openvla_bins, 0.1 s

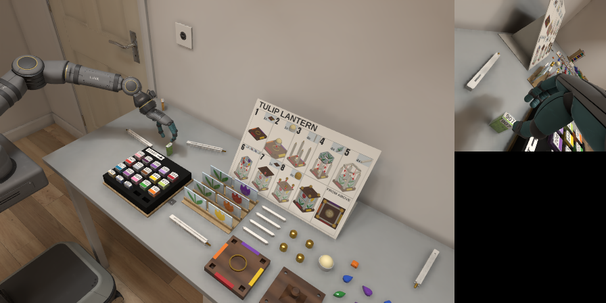R -220 -56 1178, 6 79 61, 87 26 -42, 34, tips 12 16 104, 18 63 105, 4 63 105. Base. Camera 1627, 5 -76 -65

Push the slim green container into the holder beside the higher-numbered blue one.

128 134 134 127 128 129 94 128 130 128 128 126 128 128 126 128 128 128 128
